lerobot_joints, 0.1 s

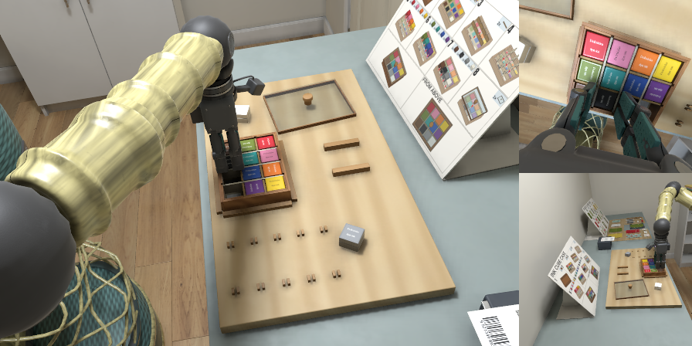R joints 134 49 54 124 113 76 73, 587 -192 73, 0 0 -100, -18 -98 0, 43. Torso joints 443. Camera 499 -866 691, 15 69 -71, 95 -30 -10
{"j1.pos": 134.2, "j2.pos": 49.1, "j3.pos": 54.5, "j4.pos": 124.1, "j5.pos": 113.4, "j6.pos": 75.6, "j7.pos": 73.3, "grip.pos": 38, "t1.pos": 442.6}

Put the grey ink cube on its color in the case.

{"j1.pos": 134.7, "j2.pos": 49.6, "j3.pos": 54.9, "j4.pos": 123.3, "j5.pos": 114.1, "j6.pos": 76.9, "j7.pos": 72.9, "grip.pos": 41, "t1.pos": 443.3}
